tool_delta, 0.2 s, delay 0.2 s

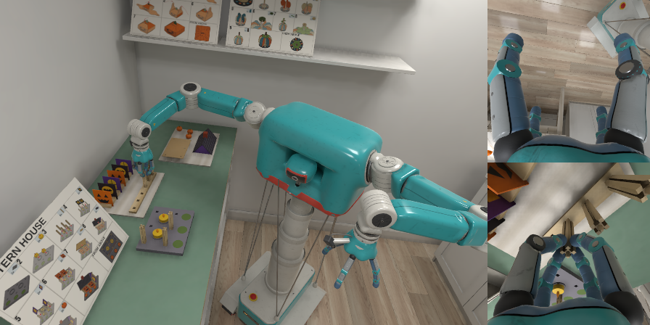R -353 835 1049, 0 100 -1, 100 0 -7, 12, tips 0 -13 123, 11 0 124, 0 12 124, -13 0 124. L 351 669 504, 0 100 0, -76 0 64, 126, tips 0 73 123, 73 0 123, 0 -73 123, -73 0 123. Base. Camera 934, 6 58 82, 100 -10 0

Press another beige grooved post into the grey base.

R498500485500500500488t500528477i461500461m500462462r538500463 L500500500 B500500500
